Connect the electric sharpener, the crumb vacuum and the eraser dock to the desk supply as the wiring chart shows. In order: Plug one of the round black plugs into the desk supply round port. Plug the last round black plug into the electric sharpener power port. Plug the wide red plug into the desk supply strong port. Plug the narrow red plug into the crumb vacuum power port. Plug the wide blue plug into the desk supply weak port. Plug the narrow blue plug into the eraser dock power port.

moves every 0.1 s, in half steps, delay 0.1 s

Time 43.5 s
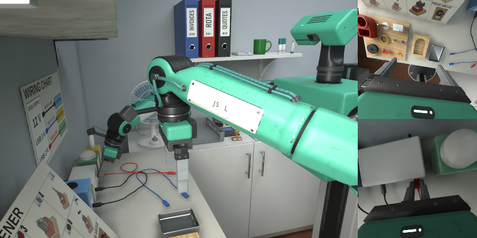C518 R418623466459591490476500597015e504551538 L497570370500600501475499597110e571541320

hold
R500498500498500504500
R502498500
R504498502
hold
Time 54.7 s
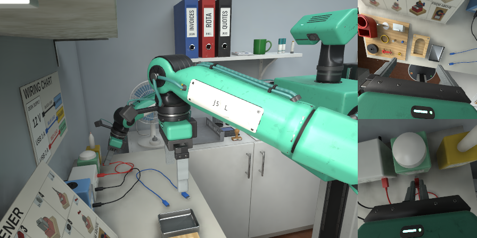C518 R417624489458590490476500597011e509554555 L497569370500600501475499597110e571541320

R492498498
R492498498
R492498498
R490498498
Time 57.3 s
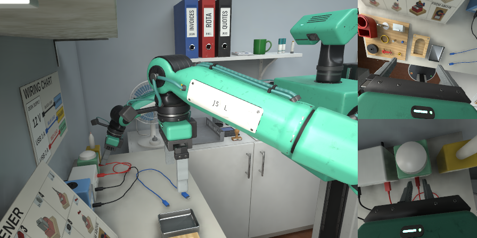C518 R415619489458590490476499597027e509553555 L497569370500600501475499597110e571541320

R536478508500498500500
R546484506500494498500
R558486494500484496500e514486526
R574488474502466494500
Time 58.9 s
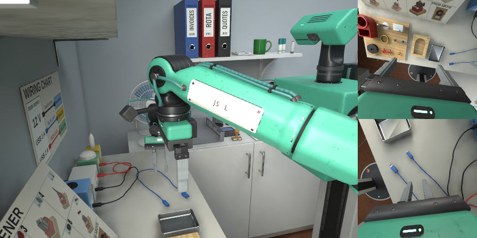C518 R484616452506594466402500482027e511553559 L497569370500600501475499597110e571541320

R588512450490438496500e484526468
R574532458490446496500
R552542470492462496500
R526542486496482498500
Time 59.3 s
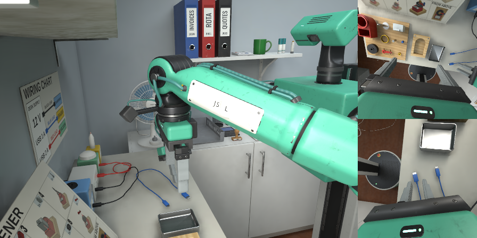C518 R499622443523591465416500445027e508559553 L497569370500600501475499597110e571542320

R508532498
hold
hold
R502498500
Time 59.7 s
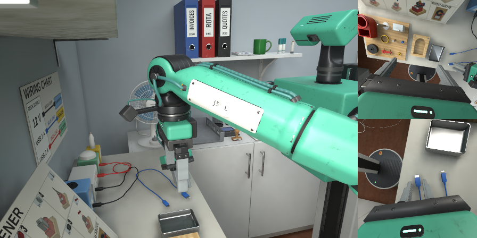C518 R500626442524591465417500444027e508562552 L497569370500600501475499597110e571541320

hold
R502500500
R502504500
R502506500
R500508502500502500500
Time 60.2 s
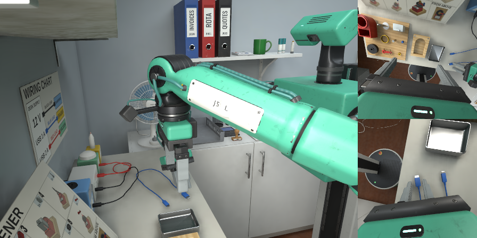C518 R500627442524591465417500444027e508562552 L497569370500600501475499597110e571542320

R500508502
R502508502
R502508500
R502510500
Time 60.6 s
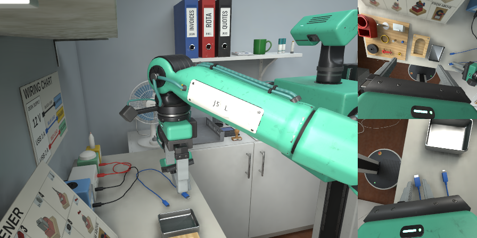C518 R500630442523591465417500444027e508564552 L497569370500600501475499597110e571542320

R502510500
R502510502
R502510502
R502510502
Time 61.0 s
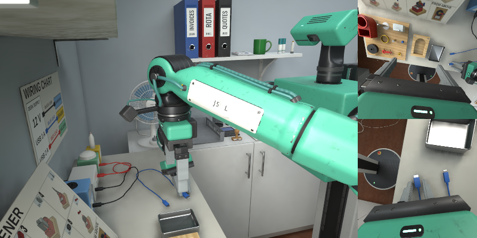C518 R500632442523591465417500444027e508565552 L497569370500600501475499597110e571542320

R502498500
hold
hold
hold
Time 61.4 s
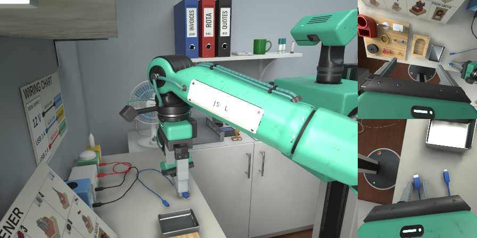C518 R500632442523591465417500444027e508565552 L497569370500600501475499597110e571542320

hold
hold
R502498502500500500473
hold
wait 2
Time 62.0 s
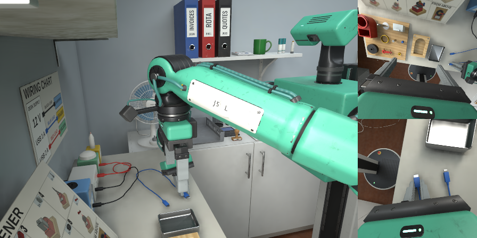C518 R500632443523591465417500444015e508565552 L497569370500600501475499597110e571542320

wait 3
R502484500
R500462500
R492442504502508502500
R482430506504522502500
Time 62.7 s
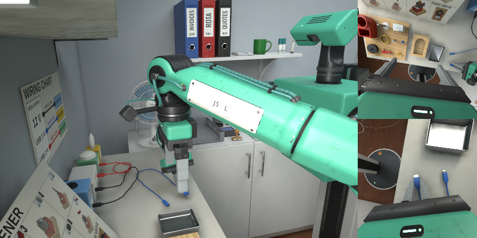C518 R500627442523591465416500445015e508562553 L497569370500600501475499597110e571542320

R464444510506538502500e504458508
R448472514508552502500e504462506
R438492516510562502500
R434500518510566502500
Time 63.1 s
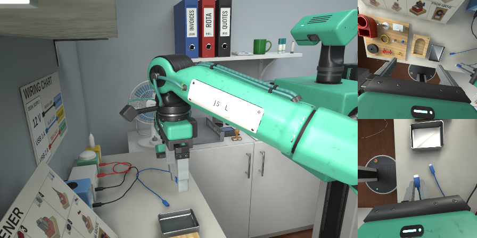C518 R490618445510593465403501474015e509554554 L497569370500600501475499597110e571542320

R432504520508566500500
R434504520506566500500
R434504520504568500500e498486492
R434502522500568500500e498484490
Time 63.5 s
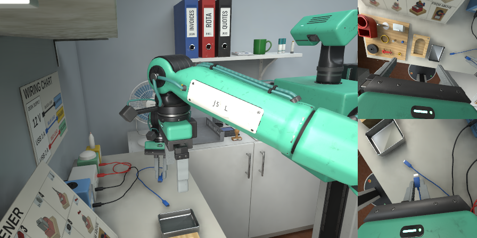C518 R475619449493595470403500524015e509551554 L497569370500600501475499597110e571541320

R434502522498566502500
R436504522496566502500
R436504524494566504500
R434502524492566508500e496496488
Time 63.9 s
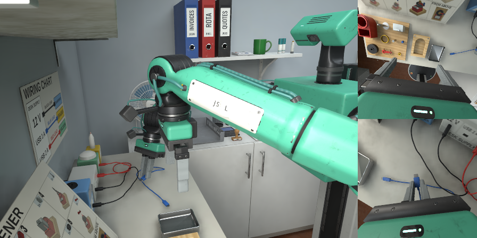C518 R460620454477594476427500569015e509550553 L497569370500600501475499597110e571542320

R426504520494566510500e492496476
R412508516494564510500e486504460
R406512504496548508500e482512446
R406512494498530506500
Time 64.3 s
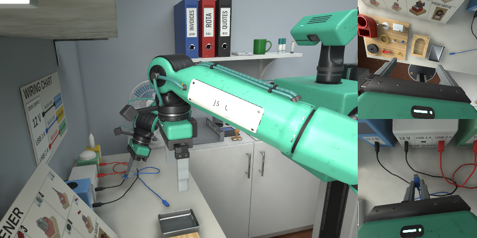C518 R443621458461591486467500594015e506550545 L497569370499600501475499597110e571542320

R424510490500514504500
R450506490
R476502494
R492498498
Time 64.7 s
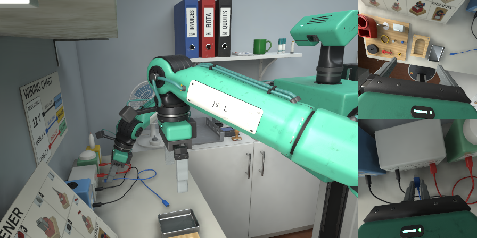C518 R428624456458590490476500597015e504553537 L497570370500600501475499597110e571542320

hold
hold
hold
R500498498
R498498498
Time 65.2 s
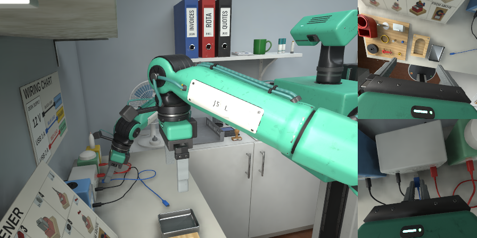C518 R427623456458590490475500597015e504554536 L497569370500600501475499597110e571542320

R496498498
R494498498
R492498496
R492498498
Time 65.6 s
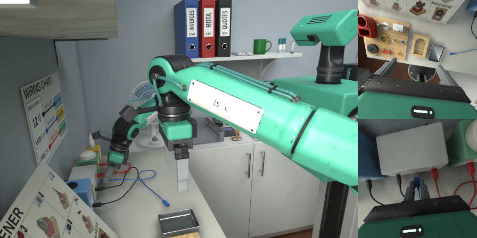C518 R426623455458590490475500597015e503554535 L497569370500600501475499597110e571542320

R490498498
R490498498
R490498498
R488498498
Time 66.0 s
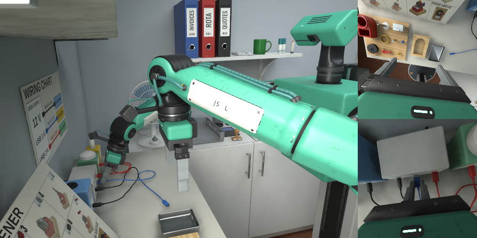C518 R424623454458590490475500597015e503555533 L497569371499600501475499597110e571542320

R486498496
R484500496
R484500496
R502498500500500502500
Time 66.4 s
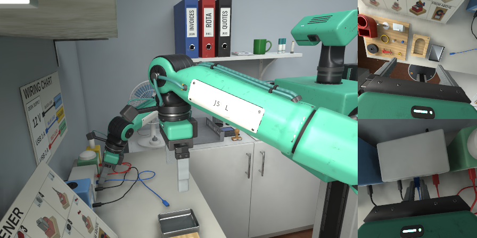C518 R422623454459591490476500597015e503556531 L497569371499600501475499597110e571542320

hold
hold
R500498500
hold
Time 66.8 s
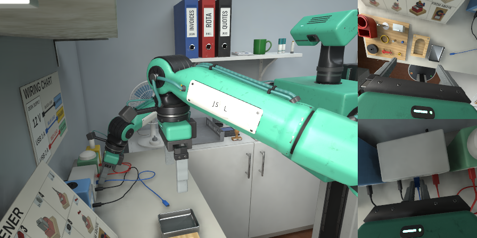C518 R422623454458590490476499597015e503555532 L497569370500600501475499597110e571542320

hold
R502498500498500502500
R504498500
hold
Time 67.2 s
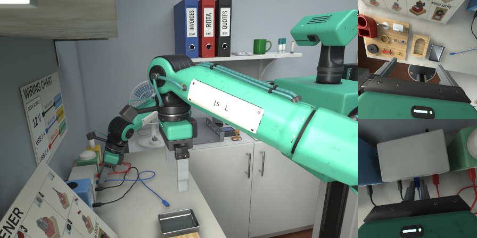C518 R422623454458590490476500597015e503555532 L497569370500600501475499597110e571542320

hold
R506498500500500500515
R506498500500500500510
hold
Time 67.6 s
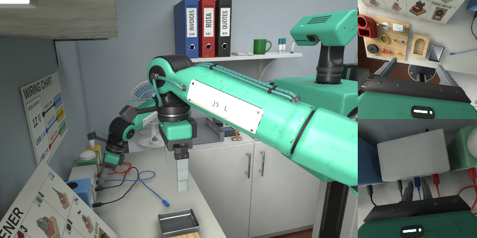C518 R423624454458590490476500597025e503555532 L497569370500600501475499597110e571542320

hold
R502494502
R508480504
R516466506
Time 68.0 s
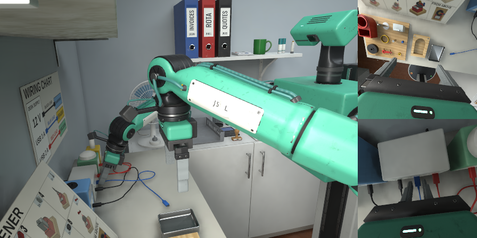C518 R423622454458590490476500597025e503555533 L497569370500600501475499597110e571542320

R526466508
R534476508
R540482506500496498500
R548486504500488498500e506488524
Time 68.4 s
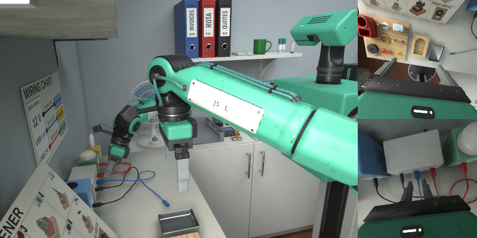C518 R430616455458590489475500597025e505551539 L497569370500600501475499597110e571542320

R558490494502470494500e506490522
R566492482504452492500
R566494472506442490500
R562498468506436490500
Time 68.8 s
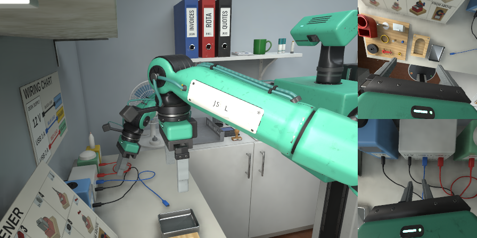C518 R443615452468593480446499584025e506550544 L497569370500600501475499597110e571542320

R560502466506434492500
R562502468506434496500e496508490
R562500468504434498500
R562498468502434500500
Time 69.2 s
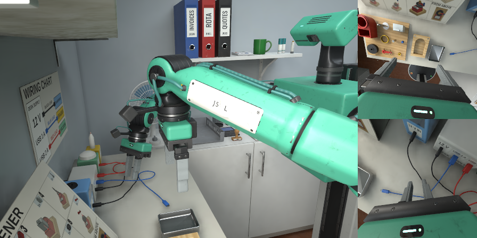C518 R456616445484595472412499548025e506552544 L497569370500600501475499597110e571542320

R564500470500432500500
R564498470498434500500e496518490
R562500472494434500500e496520490
R562500472492434500500e496520488
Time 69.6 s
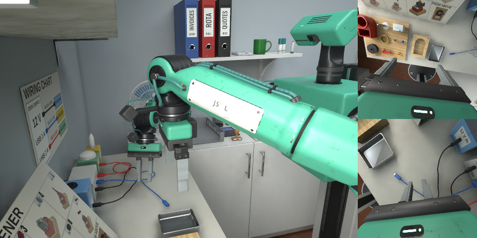C518 R469616438500594467400500499025e505556543 L497569370500600501475499597110e571541320

R562502474490434500500
R560506474490436498500
R552524478490444498500
R542540484492456498500
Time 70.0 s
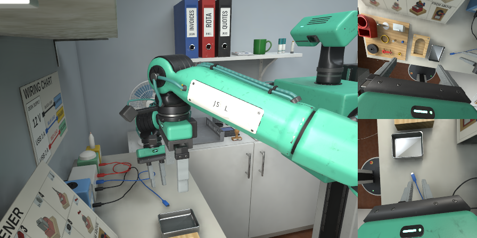C518 R482619432518592464411500454025e504562540 L497569370500600501475499597110e571542320

R524544492496476498500
R508536498
R502520502
R502506502500500500500e500496498
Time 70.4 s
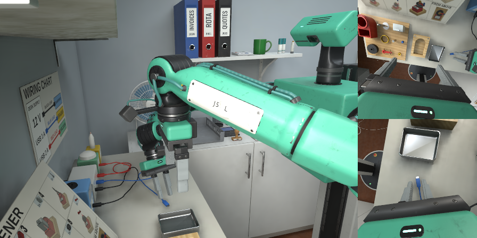C518 R484627431523591465417500445025e504568538 L497569370500600501475499597110e571542320

Re498496492
hold
hold
R502502500
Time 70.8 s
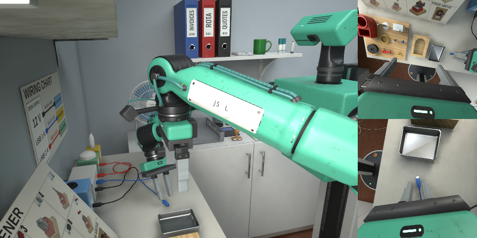C518 R485627431523591465417500444025e504567538 L497569370500600501475499597110e571542320

R500504500
R500508500
R500508500
R502508500
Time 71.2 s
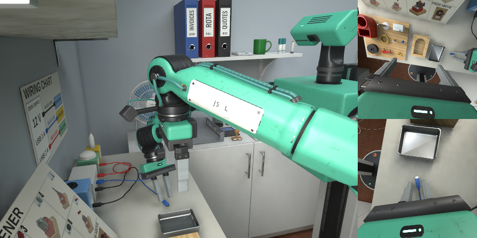C518 R484629430524591465417500444025e504568537 L497569370500600501475499597110e571542320

R502508500
R502510502
R500510502
R500510502
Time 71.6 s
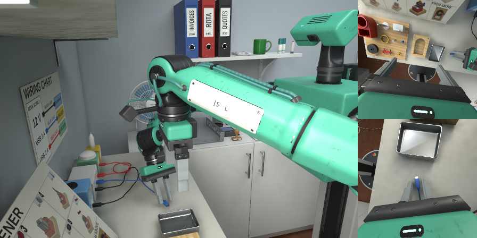C518 R484631430523591465417500444025e504569537 L497569370500600501475499597110e571542320

R502510500
R504510500
R502498502
hold
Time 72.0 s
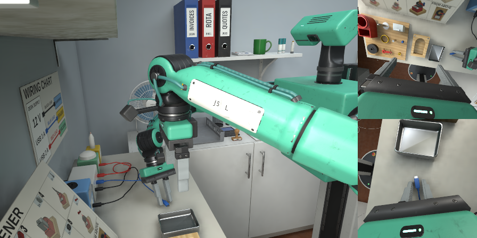C518 R484632431523591465417500444025e504570537 L497569370499600501475499597110e571542320

R502498500
hold
hold
hold
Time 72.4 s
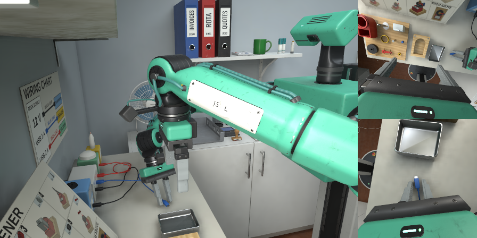C518 R484632430523591465417500444025e504570537 L497569370500600501475499597110e571542320

R502498502500500500475
hold
hold
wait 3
R502494500
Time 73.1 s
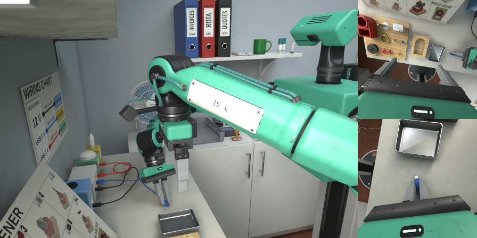C518 R484632431523591465417500444011e504570537 L497569370500600501475499597110e571542320

R504474500
R500452506500504500500
R490434522502514502500
R476432542504526502500e506458534
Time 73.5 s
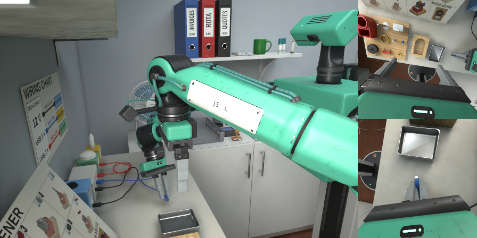C518 R483623432521591465414500449011e504566540 L497569370500600501475499597110e571542320

R456456572508544502500e514458554
R440482596510558502500
R434498606510566502500
R434504608510568502500e528486568
